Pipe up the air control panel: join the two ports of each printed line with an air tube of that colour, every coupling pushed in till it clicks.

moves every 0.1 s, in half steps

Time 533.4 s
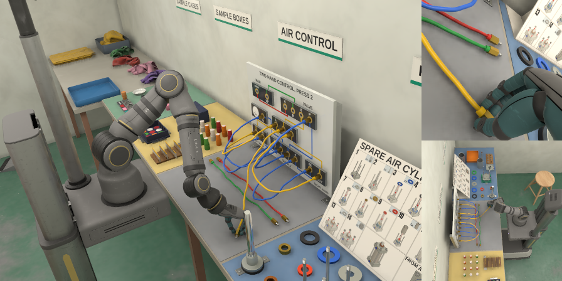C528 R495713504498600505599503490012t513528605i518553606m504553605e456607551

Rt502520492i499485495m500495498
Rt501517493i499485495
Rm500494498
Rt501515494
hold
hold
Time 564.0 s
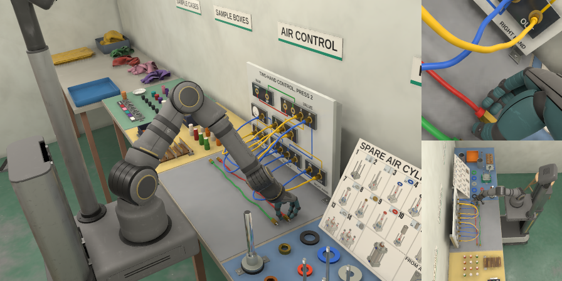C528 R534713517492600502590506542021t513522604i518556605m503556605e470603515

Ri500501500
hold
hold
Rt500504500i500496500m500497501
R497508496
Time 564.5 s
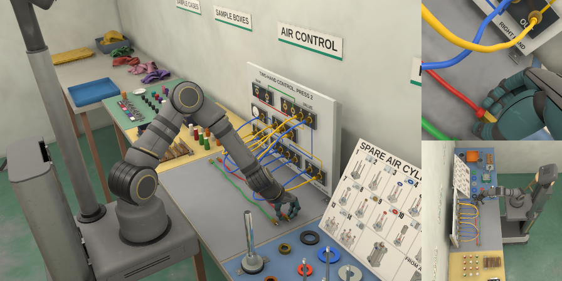C528 R534713517493600502590506543019t513524604i518555605m503555605e470603516

Rt500504500
Rt500504500i500495500m500496500
Ri500495500m500496500
Rt500504500i500495500m500495500
Rt500502500i500496499m500500499
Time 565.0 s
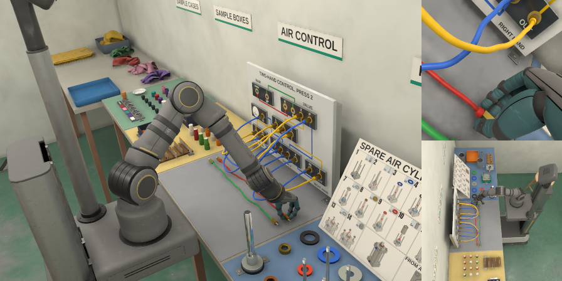C528 R534713517493600502590505543013t513527605i518554606m503552606e470603515

Rt501509497i499491497m500498499
Rt501516494i499487495m500496498
Rt502517494i499486495m500494498
Ri499486495m501493497
R497508496
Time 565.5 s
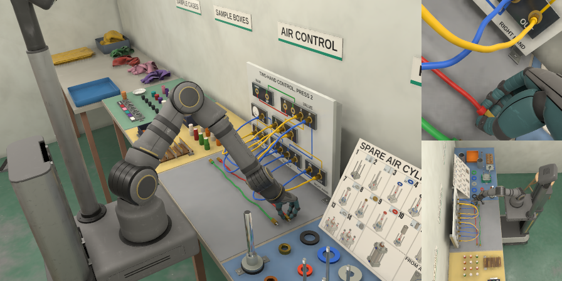C528 R534713517493600502590506543008t513531604i518552605m503552605e470603515

hold
Rt501515494i499488496m500494498
hold
hold
R495484495
R486462493
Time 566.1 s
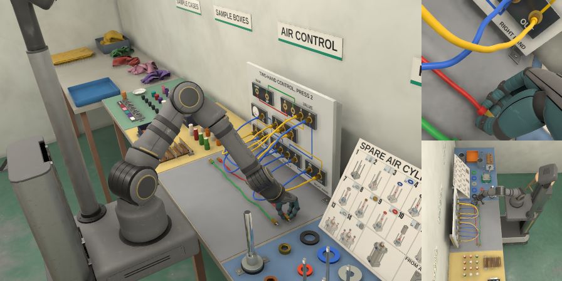C528 R534713517492600502590506543008t513531604i517551605m503552604e470603515

R458448486
R422446480t501509497i500492498m500496499e440436476
R393450480500494498500
R385444487499486496500t501512496i500491497
R404424512499474494500t501514495i499490496m500495498
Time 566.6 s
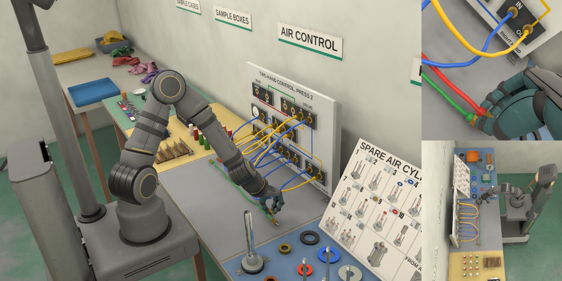C528 R519703513493600501589506545008t513530604i518551605m503551605e458590510

R432404535499466494500t501516494i499489496
R459388556498458492500i499489496
R475382565500456490500
R485380566499456488500
R489382566499456488500
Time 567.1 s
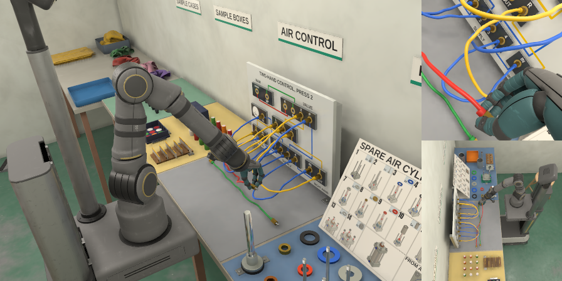C528 R509681523499600500574501567008t513530604i517550605m503551605e442577486

R491382565499456488500t501512496i500492497m501497499
R491382565498456488500t501511496i500493497
R489380566498456488500
R489378566498456488500
R490382570499452488500t501512496
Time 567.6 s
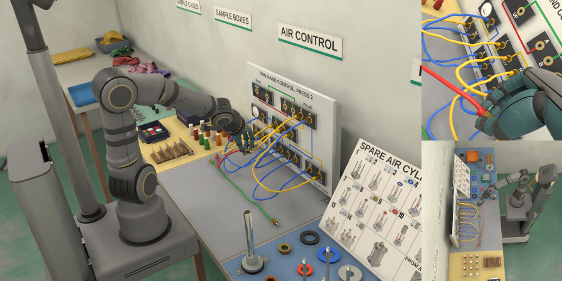C528 R507657537508600500550496586008t513530604i518550605m504551605e435576474

R497388574499450488500t501514495i499491497m500496498
R509408580501446487500t501515494i499490497m500495498
R522430585505444487500t502516494
R537458588507442486500i500489496
R550480590511440483500
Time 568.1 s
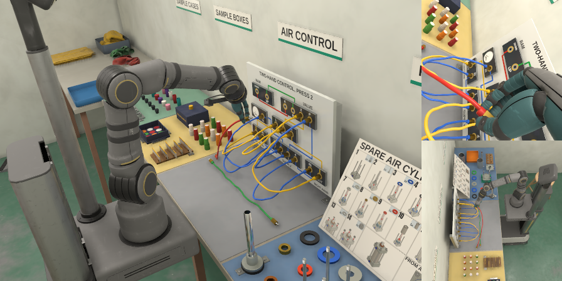C528 R509639553516598506515492599008t513530604i518550605m504551605e438576481

R562496589511440483500e559532626
R570508588513440485500
R583514583512442487500
R592520577510444490500
R591522563509452492500
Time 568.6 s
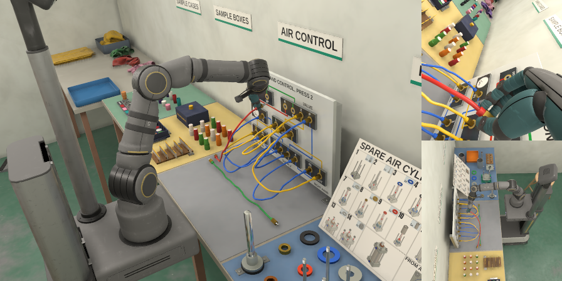C528 R523640572520596520473486595008t513530604i519550605m504551605e454586506

R582524548507462494500
R555516527505474497500
R531508512
hold
hold
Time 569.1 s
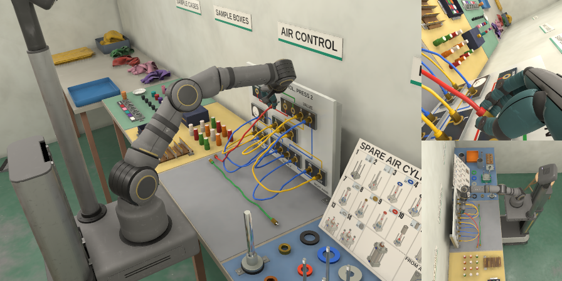C528 R534643578518595527455484588008t513530604i519550605m504551605e469600513

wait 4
R500500498
hold
hold
hold
R506512499500496500500
R512524499500490500500
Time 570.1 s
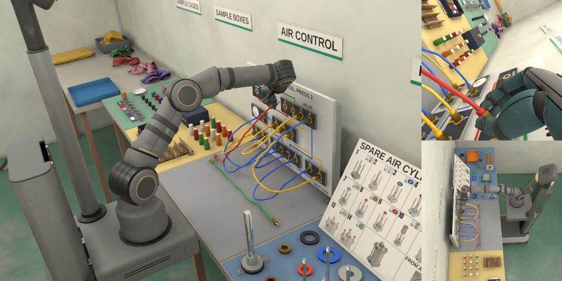C528 R534644578518595527454484587008t513530604i519550605m504551605e469600512

R519536502502486500500
R523536503502486500500
R528524508502490500500
R528512508
R520504508
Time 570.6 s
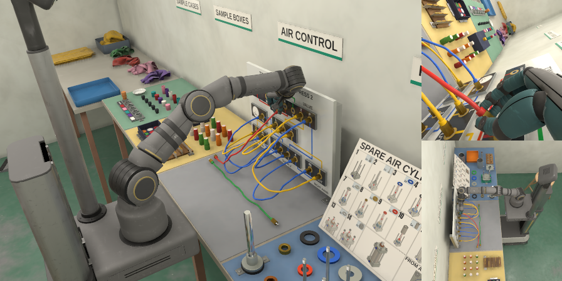C528 R539649580516594529448483584008t513530604i519550605m504551605e476609513

hold
hold
Rt501517493i498488495m500495498
hold
hold
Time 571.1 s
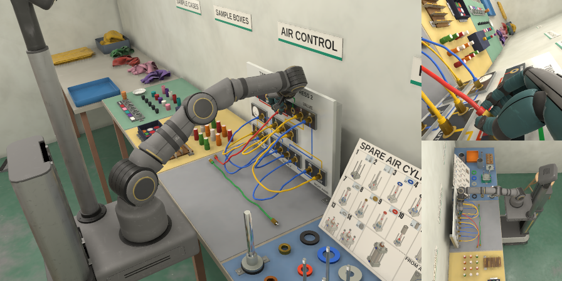C528 R539650580516594529448483584007t514530604i517550605m503550604e478611513

R504496499t501514495i499490497m500496499
R504494497t500512496i500491497m500497499
R503490495t500510497i500492498
R503488493t500509497
R503486493t500508498i499493498m501498499
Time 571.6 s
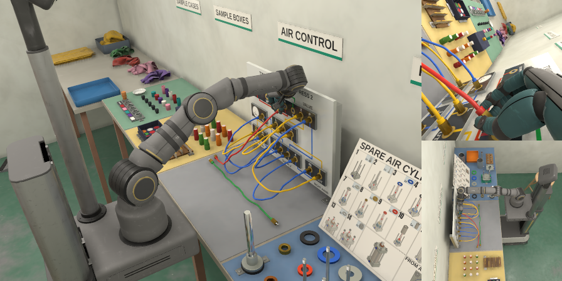C528 R539649580516594529448483584008t514530604i518551606m503550605e478611513

R503484493
R503484495t499508498
R503484495m500497499
Rt499507498
Ri500494498
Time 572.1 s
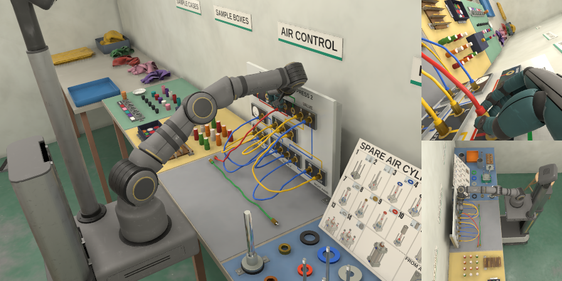C528 R539646580516594529448483583009t514529604i518551606m504551605e478610513

hold
hold
hold
hold
hold
hold
